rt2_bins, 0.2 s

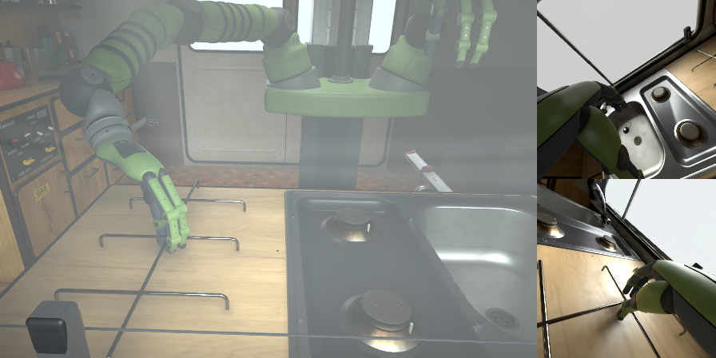R 854 -400 839, 17 17 -97, 68 69 24, 33, tips 17 44 146, 23 92 144, 6 92 144. L 729 29 1098, 0 0 -100, -100 0 0, 118, tips 15 27 141, 23 -110 144, 6 -110 144. Camera 1331 -226 1146, -91 -2 -40, -3 100 2

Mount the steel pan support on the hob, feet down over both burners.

0 128 128 128 128 128 128 222 129 138 126 130 125 129 129 127 129 128 128 128 128 128 128 0 128 128 128 128 128 128 128 128 128
